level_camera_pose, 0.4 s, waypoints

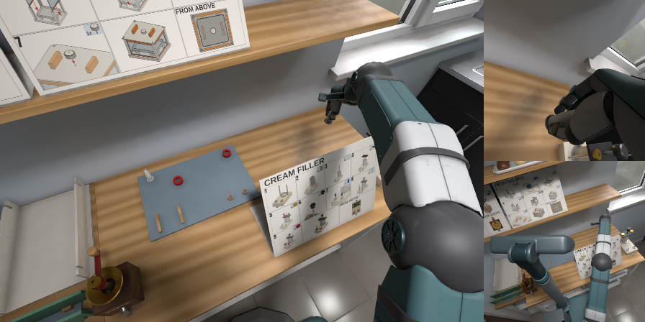R 281 498 535, 0 100 0, 17 0 98, 12, tips 16 31 125, 21 59 125, 3 57 125. Base. Head 72 54. Camera 787, 0 81 58, 100 0 0
R570625384500600500517500598012t500500500i500500500m500500500 B500500500 E500500

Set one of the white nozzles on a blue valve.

R570624384500600500517500598000t500508498i500497499m501495498 B621496466 E499500
